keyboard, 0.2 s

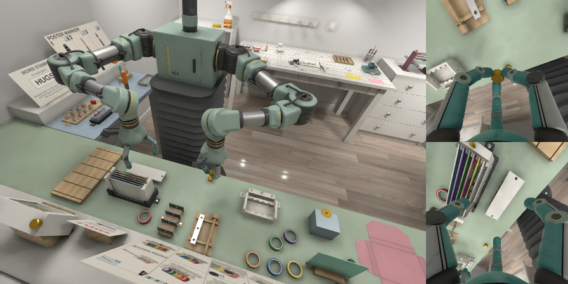R -255 589 537, -1 100 -1, 29 1 96, 106, tips 0 -61 146, 53 30 147, -53 31 147. L 36 598 473, 0 100 0, -98 0 18, 20, tips 0 19 146, 14 -8 146, -15 -10 146. Base. Camera 742, 4 68 73, 100 -6 0

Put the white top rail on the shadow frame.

R> d9 f42 w30 i1 L> x15
